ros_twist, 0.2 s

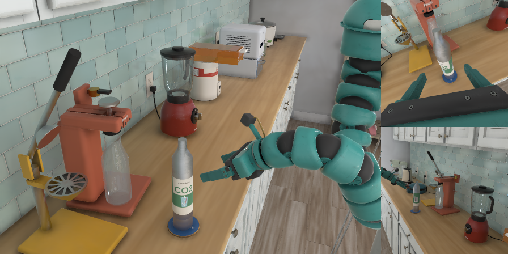R 560 -178 244, 44 -70 -56, -85 -53 0, 92. Camera 908 447 712, -36 -82 -45, -92 40 0

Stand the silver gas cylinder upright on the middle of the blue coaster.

twist: {linear: {x: -0.026, y: 0.045, z: 0.015}, angular: {x: 0.00, y: 0.00, z: 0.00}}
gripper: {position: 0.092}
